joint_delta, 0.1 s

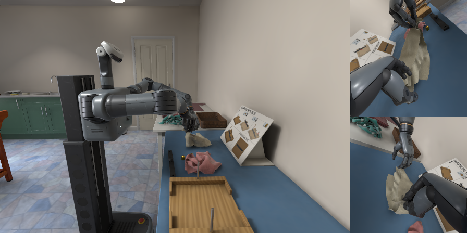R joints 94 28 -89 107 59 -50 61, 476 202 135, 0 0 -100, 62 78 0, 0, tips 15 33 122, 23 45 123, 6 45 123, -13 48 121. L joints 64 100 -81 99 138 -51 -69, 507 413 79, 0 0 -100, -47 88 0, 48, tips 17 -14 123, 26 -78 125, 6 -79 125, -15 -79 121. Torso joints 601. Base. Camera 460 -875 502, -6 97 -25, 100 6 0

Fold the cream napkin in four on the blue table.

R506513506522474435604500t505526490i499485492m500493496r500501500 L501488503517492495490501t500500500i500500500m500500500r500500500 B500500500
